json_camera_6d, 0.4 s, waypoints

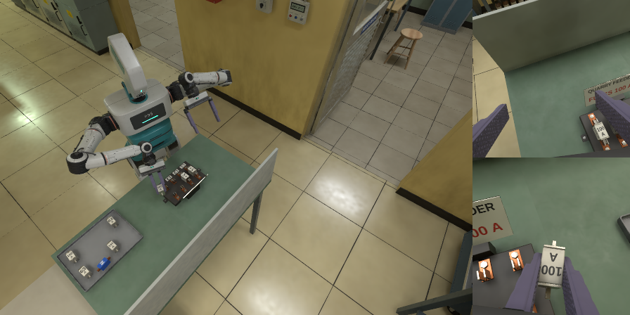R -413 181 1412, 22 91 35, -91 32 -26, 29. L -153 -172 1371, 38 86 34, -77 50 -40, 128. Base. Camera 1358, 2 -61 -79
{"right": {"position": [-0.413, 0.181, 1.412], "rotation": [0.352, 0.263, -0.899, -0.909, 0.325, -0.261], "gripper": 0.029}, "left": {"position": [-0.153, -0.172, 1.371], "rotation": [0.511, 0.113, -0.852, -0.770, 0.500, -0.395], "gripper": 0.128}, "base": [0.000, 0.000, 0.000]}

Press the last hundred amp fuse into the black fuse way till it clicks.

{"right": {"position": [-0.352, 0.131, 1.467], "rotation": [0.645, 0.090, -0.759, -0.640, 0.607, -0.471], "gripper": 0.000}, "left": {"position": [-0.152, -0.172, 1.372], "rotation": [0.511, 0.113, -0.852, -0.770, 0.500, -0.395], "gripper": 0.128}, "base": [0.000, 0.000, 0.000]}
